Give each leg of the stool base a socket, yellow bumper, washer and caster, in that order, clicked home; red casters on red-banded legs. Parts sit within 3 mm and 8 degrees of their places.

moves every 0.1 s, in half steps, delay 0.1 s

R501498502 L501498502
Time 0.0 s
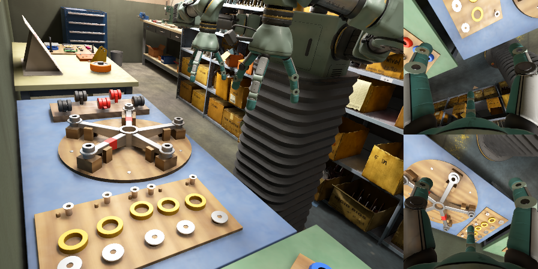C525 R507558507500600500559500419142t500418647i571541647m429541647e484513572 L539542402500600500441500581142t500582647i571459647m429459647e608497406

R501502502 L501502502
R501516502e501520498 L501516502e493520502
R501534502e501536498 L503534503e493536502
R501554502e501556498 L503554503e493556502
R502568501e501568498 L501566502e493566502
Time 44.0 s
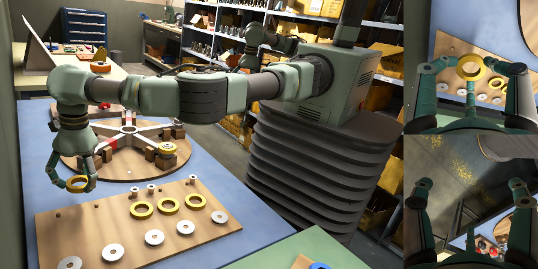C525 R560580567500600500433500426142t500418647i571541647m429541647e619535603 L437605394500600500510500599053t500535646i529483646m470482646e505537372

L473460627
L472464629
L472468629
L472474629
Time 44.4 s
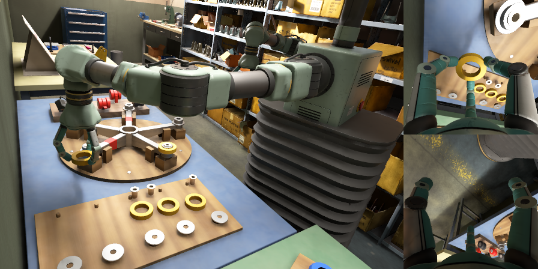C525 R560580567500600500433500426142t500418647i571541647m429541647e618535603 L432599415500600500510500599053t500535646i529483646m470482646e497538382

L473482625
L479494606
L483508583e466488571
L490516549m522516490e478490550
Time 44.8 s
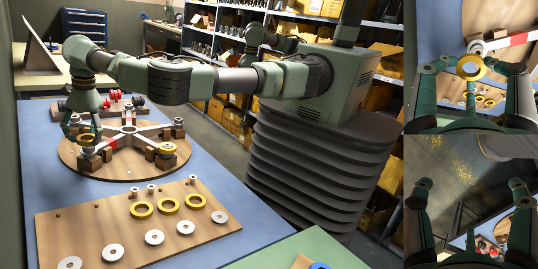C525 R560580567500600500433500426142t500418647i571541647m429541647e618535603 L427597435500600500510500599053t500535646i529483646m470482646e488538396

L495518524
L502512507
L504506501502500501500
hold
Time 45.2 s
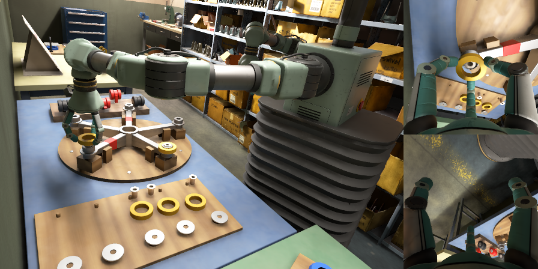C525 R560580566500600500433500426142t500418647i571541647m429541647e618535603 L426600439500600500510500599053t500535646i529483646m470483646e486537402

hold
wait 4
L502498499
L503502497501500502500
L501506496
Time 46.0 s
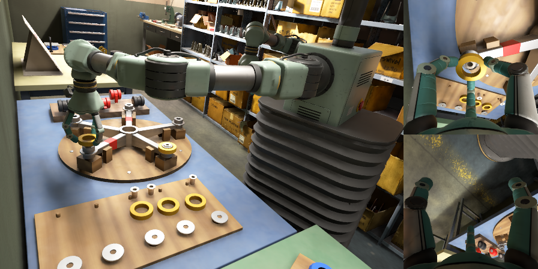C525 R560580567500600500433500426142t500418647i571541647m429541647e618534603 L426600439500600500510500599053t500535646i529483646m470483646e486537401

L503508497
L502510499
L504510499
L504512501
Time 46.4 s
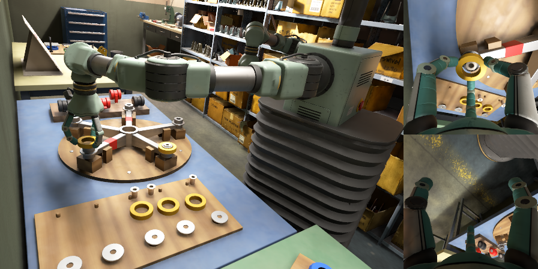C525 R560580566500600500433500426142t500418647i571541647m429541647e618534603 L426602439499600501510499599053t500535646i529483646m470483646e487538400

L504512501
L504512501
L502512501
L502512501i479514491
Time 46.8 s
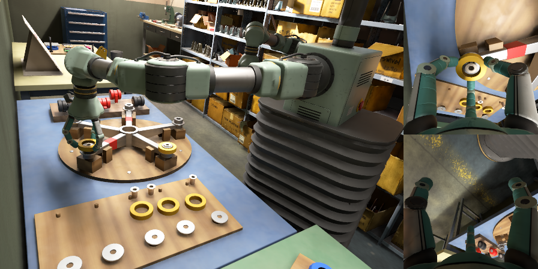C525 R560580567500600500433500426142t500418647i571541647m429541647e618534603 L426605439499600501510499599053t500535646i529483646m470483646e487539401

hold
L504502499
L504498499
hold
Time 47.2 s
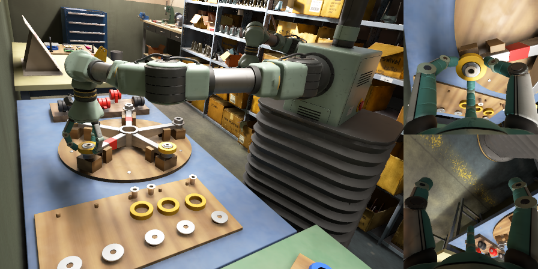C525 R560580567500600500433500426142t500418647i571541647m429541647e618534603 L426607439499600501510499599053t500535646i529483646m470483646e487540401

hold
Lt500482494i480512492m520514491
Lt500492498i491506497m510507497
Lt500501500i501500500m500500501
Lt500502500i502499500m499499500
Lt500502500i502499500m498499500
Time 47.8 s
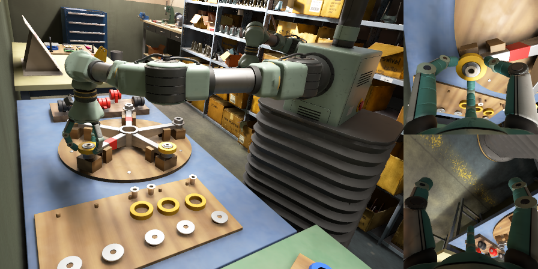C525 R560580567500600500433500426142t500418647i571541647m429541647e618534603 L426607439499600501510499599055t500536646i530483646m469483647e487540401

Lt500503500i503498500m497498499
Lt500504500i504497500m496498500
hold
Li503498500
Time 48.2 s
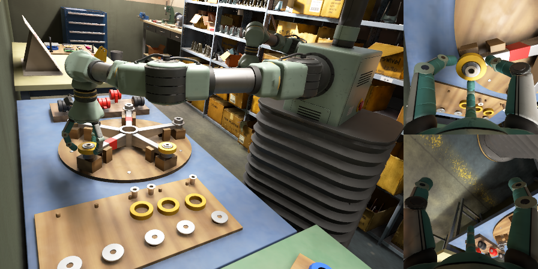C525 R560580567500600500433500426142t500418647i571541647m429541647e618534603 L426607439499600501510499599061t500539646i533482646m466481646e487540401

Lm499499500
hold
L504482501
L504462499t500499500i499501500m502501500
L506446485t500495500i496502500m504502500
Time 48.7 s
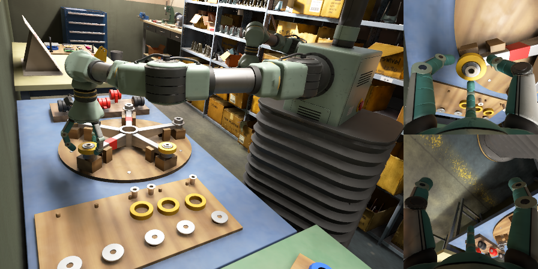C525 R560580567500600500433500426142t500418647i571541647m429541647e618534603 L426607439499600501510499599067t500542646i536479646m464479647e487540401

L512438466
L521448433t500499500i500500501m501500500
L530462400t500495499i493504499m508505498
L535482375t500499500i499501500m502501500
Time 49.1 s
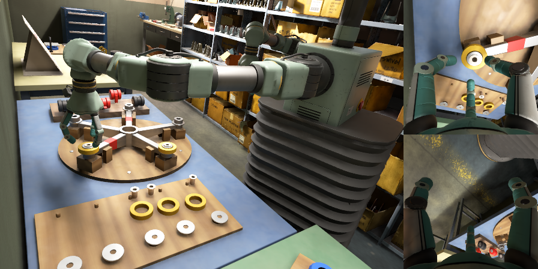C525 R560580567500600500433500426142t500418647i571541647m429541647e618534603 L427598434499600501510499599060t500538646i533481646m467481647e488536397

L538494363t500491498i489506497m511506497
L539504361t500501501i501499501m498499501
L540510364
L538514363498500499500
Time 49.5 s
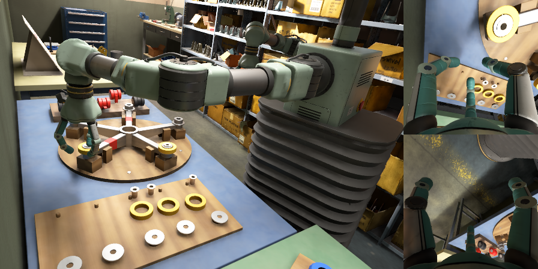C525 R560580566500600500433500426142t500418647i571541647m429541647e618534603 L432596416499600501510499599047t500533645i527484645m474485645e497536382

L538518365
L538522363
L538526365
L538528363
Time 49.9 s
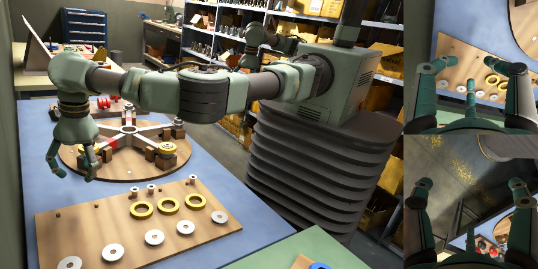C525 R560580567500600500433500426142t500418647i571541647m429541647e619535603 L438600391499600501510500599056t500536647i531482647m469482647e506536370

L538532365
Re496500501 L537536367e533506472
L538540370e524508480
L535540383498500499500e516510488
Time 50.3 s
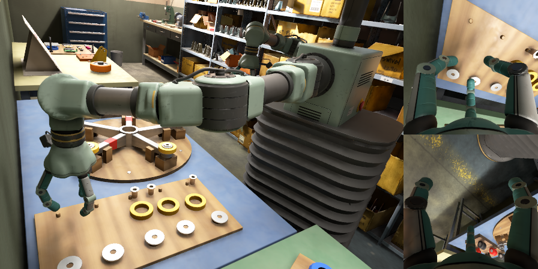C525 R560580566500600500433500426142t500418647i571541647m429541647e619535603 L444606369499600500510500599056t500536647i531482647m469482647e514536363

L530540398e505508495
L520534427e497508503
L514528450
L509520474
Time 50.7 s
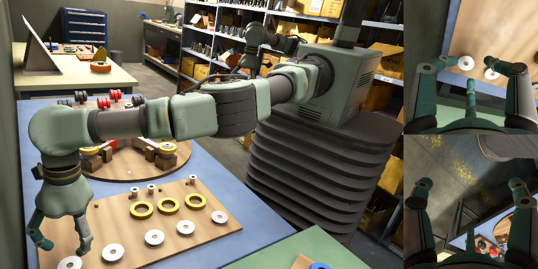C525 R560580566500600500433500425142t500418647i571541647m429541647e619534603 L448613351500600500510500599056t500536647i531482647m469482647e517537361

L505514489500500500500
L505506497
hold
hold
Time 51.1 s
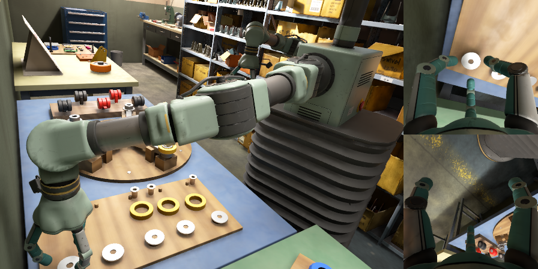C525 R560580567500600500433500426142t500418647i571541647m429541647e619534603 L449616348500600500510500599056t500536647i531482647m469482647e516538362

L504508501
L504518501
L502528501
L502532501t500495500i496503500m504502500
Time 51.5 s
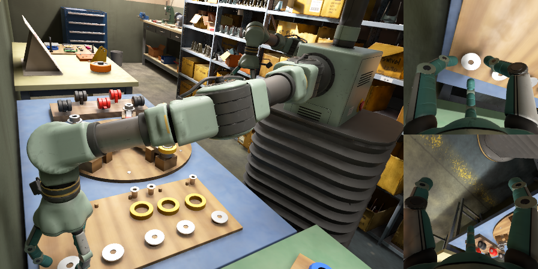C525 R560580566500600500433500426142t500418647i571541647m429541647e619534603 L449618348500600500510500599056t500536647i531482647m469482647e516538362

L502528501i495503500
L504522501t500494500m505503500
Lt500494500i495503500m504503500
Lt500494500i495503500m504503500
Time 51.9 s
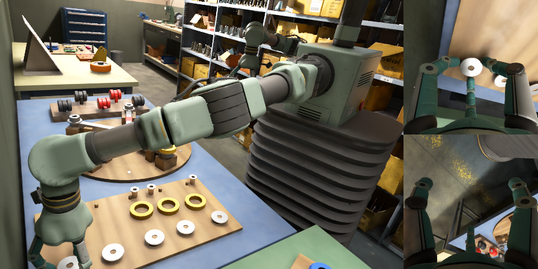C525 R560580567500600500433500426142t500418647i571541647m429541647e619534603 L449623348500600500510500599046t500531647i527484647m473484647e513539364

L504498499t500499500i495503500m502501500
Lt500496498i495503498m506503498
Lt500492497i490506496m511506496
Lt500487495i486508493m515509493
